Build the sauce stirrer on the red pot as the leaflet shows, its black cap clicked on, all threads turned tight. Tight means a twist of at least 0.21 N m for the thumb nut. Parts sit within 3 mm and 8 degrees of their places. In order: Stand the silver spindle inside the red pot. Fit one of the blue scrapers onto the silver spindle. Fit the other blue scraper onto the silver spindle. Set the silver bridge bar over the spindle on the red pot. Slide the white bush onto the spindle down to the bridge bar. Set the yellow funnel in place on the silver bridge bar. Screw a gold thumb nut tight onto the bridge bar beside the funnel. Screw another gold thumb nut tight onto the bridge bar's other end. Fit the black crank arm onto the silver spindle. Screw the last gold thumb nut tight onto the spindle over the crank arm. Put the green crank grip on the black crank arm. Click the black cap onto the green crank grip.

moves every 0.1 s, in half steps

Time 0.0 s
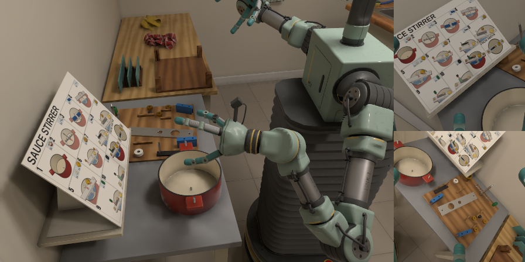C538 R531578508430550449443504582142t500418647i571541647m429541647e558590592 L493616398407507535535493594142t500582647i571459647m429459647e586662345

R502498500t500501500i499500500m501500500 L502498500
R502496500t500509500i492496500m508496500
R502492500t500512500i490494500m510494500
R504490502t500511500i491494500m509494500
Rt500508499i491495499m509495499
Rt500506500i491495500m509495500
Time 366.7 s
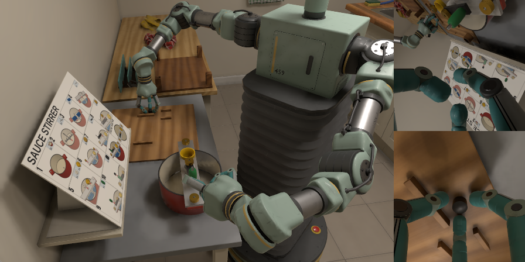C538 R439690537500600500582500557028t500478646i519511646m481511646e485594578 L500632367457547577499585448009t500500647i516490608m484490608e581619363

Rt500505500
Rt500505500i496498500m503498500
Rt500505500i496498500m503498500
Rt500505500i496498500m503498500
Rt500505500i496497500m504498500
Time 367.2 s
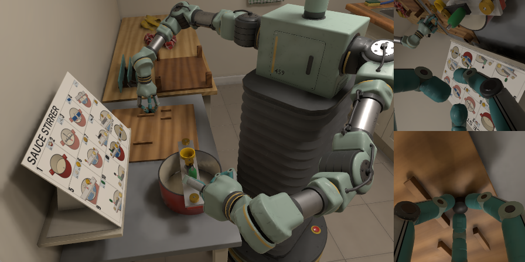C538 R439690537500600500582500557016t500485647i514508647m485509647e485594578 L500633367457547577499585448009t500500647i516490608m484490608e581619363

Rt500504498i495497497m505497498
Rt500511493i485491490m515491491
Rt500519488i476486482m524486483
R502494500t500520488i475486482m525485482
R502478500
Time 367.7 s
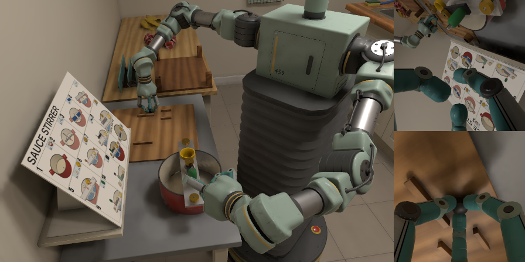C538 R439690537500600500582500557012t500487646i512507645m486508646e485594578 L500633367457547577499585448009t500500647i516490608m484490608e581619363

R504458496i476487484
R514442475
R525432448
R535428420502502500500
R540426405
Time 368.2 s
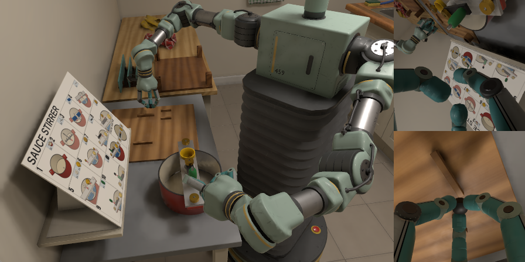C538 R443677528500600500583500556012t500487646i512507645m486508646e486593579 L500632367457547577499585448009t500500647i516490608m484490608e581619363

R541426397
R543426397500502500500
R543424397
R545424397500502498500
R543424397500502498500
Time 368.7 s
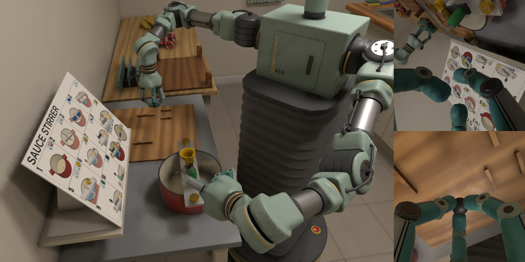C538 R452661505500600500583500555012t500487646i512507645m486508646e478591571 L500632367457547577499585448009t500500647i516490608m484490608e581619363

R545426397
R543426397500502500500
R545426395500502500500e442470410 Le496496502
R545430395500502500500e443462401
R545434395
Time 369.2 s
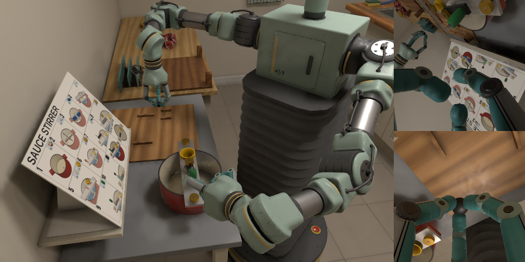C538 R461646482500600500584500554012t500487646i512507645m486508646e466587554 L500633367457547577499585448009t500500647i516490608m484490608e581619363

R547444393500502500500
R547450389
R549460387500504498500
R549468385
R550478382
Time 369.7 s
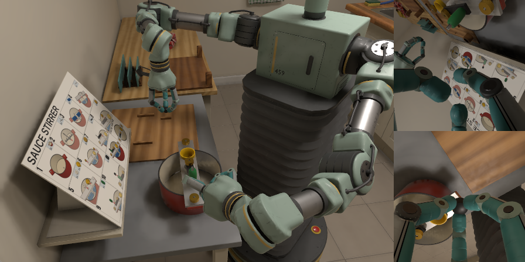C538 R471637457500600501585499552012t500487646i512507645m486508646e457579528 L500633367457547577499585448009t500500647i516490608m484490608e581619363

R550484380498502500500
R552490378e497484360
R552494378498502500500e505488361
R552496378
R552498378500502500500i477488485m525486482
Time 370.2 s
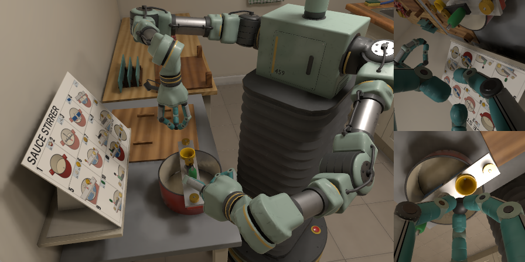C538 R481635430500600501586499551012t500487646i512507645m486508646e456576499 L500633367457547577499585448009t500500647i516490608m484490608e581619363

R552498376
R552498376498502500500
R552498378498504500500
R551500384
R538512413
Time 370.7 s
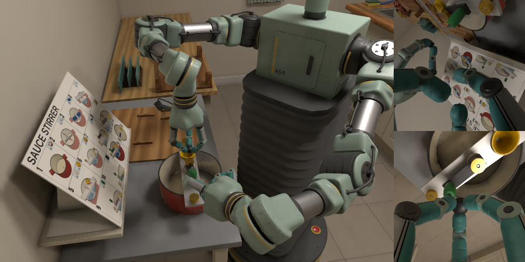C538 R492636403501600501587499549012t500487646i512507645m486508646e464576471 L500633367457547577499585448009t500500647i516490608m484490608e581619363

R525524448
R509522479
hold
R500500502
R502498504
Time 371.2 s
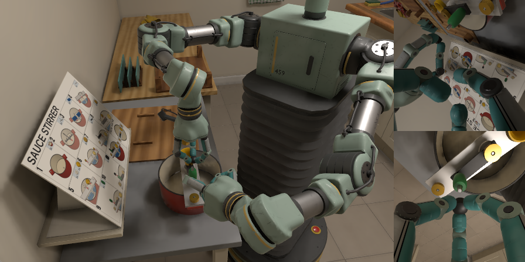C538 R494639398501600501587499549012t500487646i512507645m486508646e468578464 L500633367457547577499585448009t500500647i516490608m484490608e581619363

hold
hold
hold
R500498504
hold
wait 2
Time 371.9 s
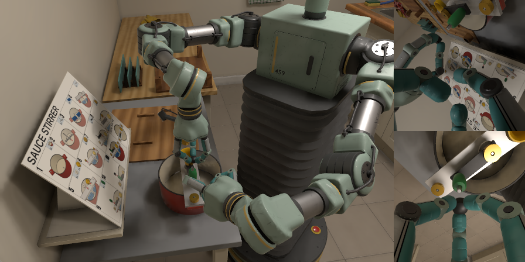C538 R494639399501600500587499549012t500487646i512507645m486508646e468578464 L500633367457547577499585448009t500500647i516490608m484490608e581619363

R498504504
R496510506500502502500
R495518508
R494520506
R496514504498500500500
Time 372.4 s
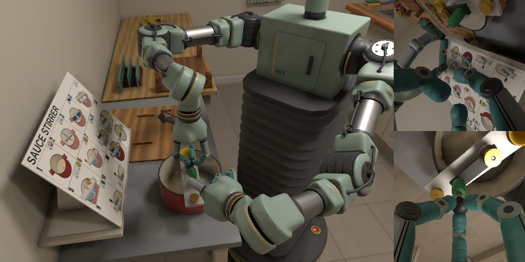C538 R493643400500600501588500548012t500487646i512507645m486508646e467580465 L500633367457547577499585448009t500500647i516490608m484490608e581619363

hold
hold
hold
R502500502
R502504502m526486481
R502508502
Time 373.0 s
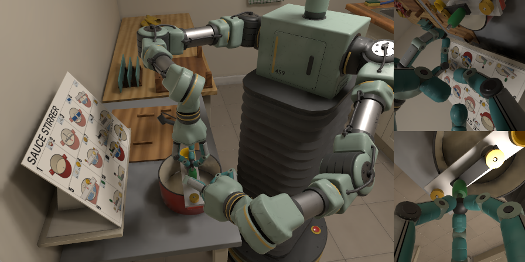C538 R493643400500600500587500548012t500487646i512507645m486508646e467581465 L500633367457547577499585448009t500500647i516490608m484490608e581619363

R502510502
R502512502
R502512502500498500500
R502510502
hold
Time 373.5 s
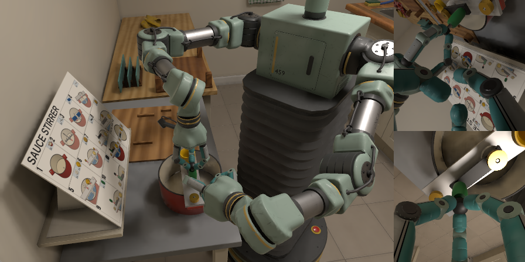C538 R493646399500600500587500549012t500487646i513507646m487508645e467583465 L500633367457547577499585448009t500500647i516490608m484490608e581619363

hold
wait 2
R502500504
R500502502
R500506502
R500506502
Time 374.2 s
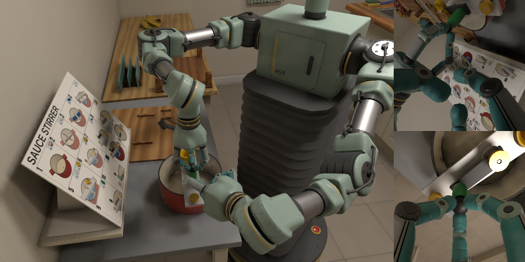C538 R493648399500600500587500549012t500487646i513507646m487508645e467584465 L500633367457547577499585448009t500500647i516490608m484490608e581619363

R502508504
R502508504i476489485
R502510504
R500512504
hold
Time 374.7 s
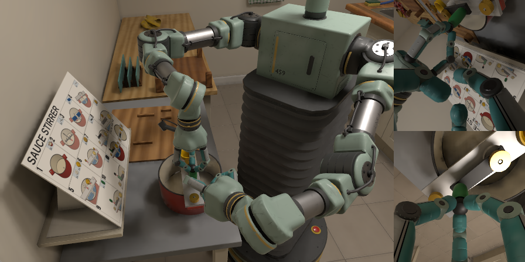C538 R493648399500600499587501549012t500487645i512507645m487508645e467584465 L500633367457547577499585448009t500500647i516490608m484490608e581619363

hold
R500510506
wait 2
R501506508t499518490m525485482
R501504508
R500502506
R500500506
R500498506
R500494506
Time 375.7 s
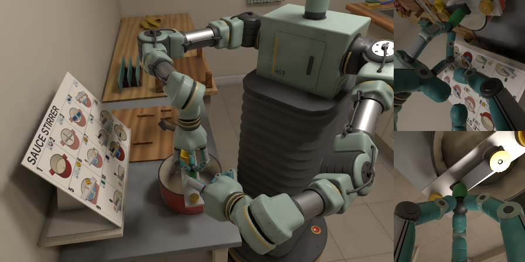C538 R493648399500600500587500549012t500487646i512507645m487508645e467584465 L500633367457547577499585448009t500500647i516490608m484490608e581619363

R500492504
R502492504
R502492502
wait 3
R500498502
R500500500t500514493i481491489m520488487
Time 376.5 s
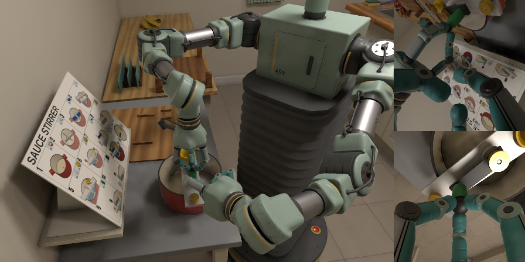C538 R493648400500600500587500549012t500487646i513508646m487508645e466584465 L500633367457547577499585448009t500500647i516490608m484490608e581619363

Rt500505498i493497497m507496497
R500498502t500499500i501500500m499500500
Rt500498500i502501500m499501500
Rt500497500i503502500m498501500
Rt500496500i503502500m497502500
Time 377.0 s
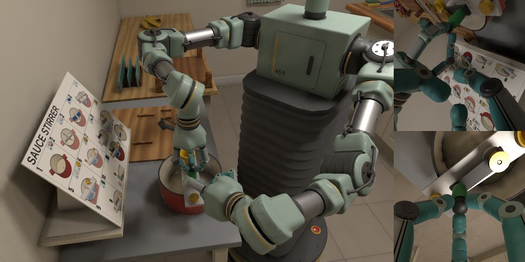C538 R492648399500600500587500549018t500484646i515509646m484509646e466584465 L500633367457547577499585448009t500500647i516490608m484490608e581619363

Ri503502500
Rm498502499
Rt500499500
Rt500498500i501501500m501500500
R502498502t500498500m500500501
Rt500498500i501500500
hold
Rt500499500
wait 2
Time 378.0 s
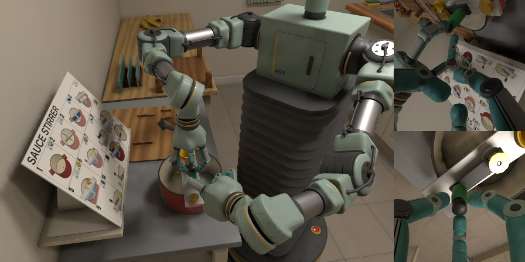C538 R492648399500600500587500549027t500478646i518511646m482511646e466584465 L500633367457547577499585448009t500500647i516490608m484490608e581619363

R502486502m499500500
R502472502
R502454502
R500442506
R499440520
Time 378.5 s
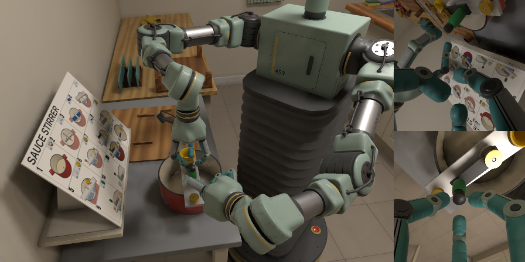C538 R492640400500600500587500549027t500478646i518511646m481511646e467580465 L500633367457547577499585448009t500500647i516490608m484490608e581619363

R499444540
R497458574
R495468605
R494476625
R493478631
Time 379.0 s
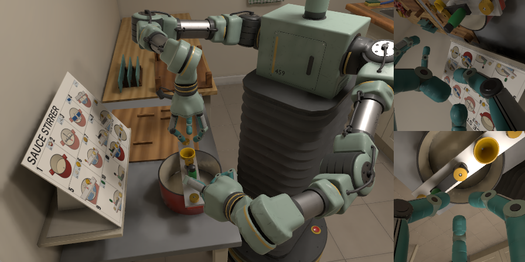C538 R491632418500600499587501549027t500478646i518511646m481511646e461574480 L500633367457547577499585448009t500500647i516490608m484490608e581619363

R495480631
R495480631
R494480629
R494480629
R494480629
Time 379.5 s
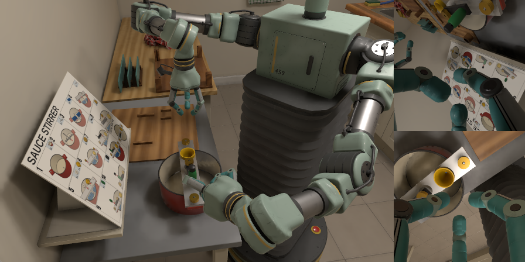C538 R489628447500600499587501549027t500478646i518511646m481511646e456573506 L500633367457547577499585448009t500500647i516490608m484490608e581619363

R494478629
R496480629
R496480625
R497482606
R499486582
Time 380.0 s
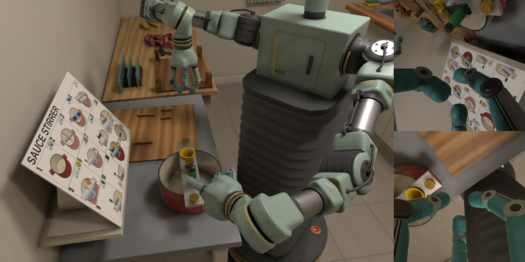C538 R487625473500600499587501549027t500478646i518511646m481511646e459575535 L500632367457547577499585448009t500500647i516490608m484490608e581619363

R501490546
R501494520
L504498500
hold
R504498500
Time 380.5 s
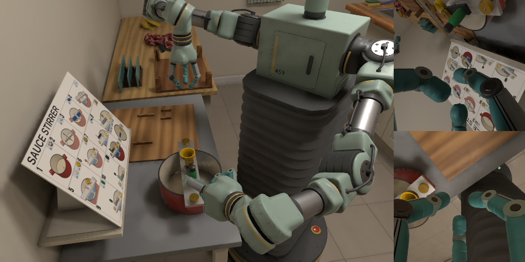C538 R487624477500600500587500549027t500478646i518511646m481511646e461576542 L500633367457547577499585448009t500500647i516490608m484490608e581619363

hold
hold
hold
hold
hold
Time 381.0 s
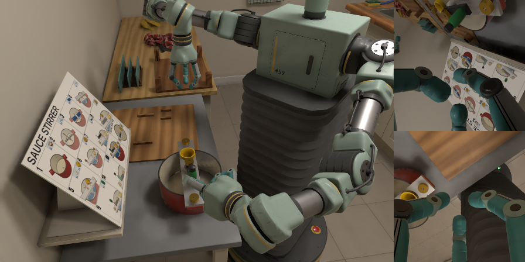C538 R487624477500600500587500549027t500478646i518511646m481511646e461576541 L500633367457547577499585448009t500500647i516490608m484490608e581619363

hold
hold
hold
hold
hold
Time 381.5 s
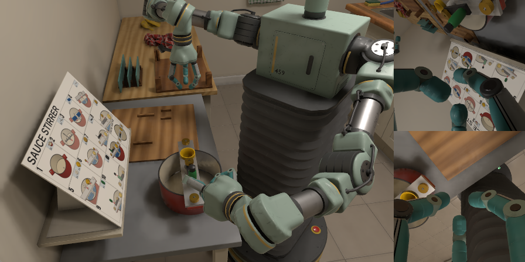C538 R487624477500600500587500549027t500478646i518511646m481511646e461576541 L500633367457547577499585448009t500500647i516490608m484490608e581619363

done
